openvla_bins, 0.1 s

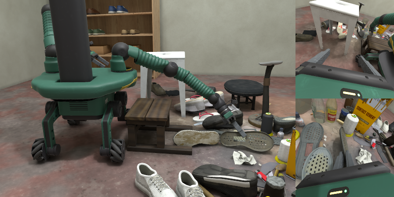R 532 202 1335, 52 77 -36, -35 -19 -92, 11. L -319 -252 1807, 83 55 11, -9 32 -94, 110. Base. Camera 687, -3 -95 -30

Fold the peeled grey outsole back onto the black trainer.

126 127 124 138 138 128 22 128 128 128 128 128 128 255 128 128 128
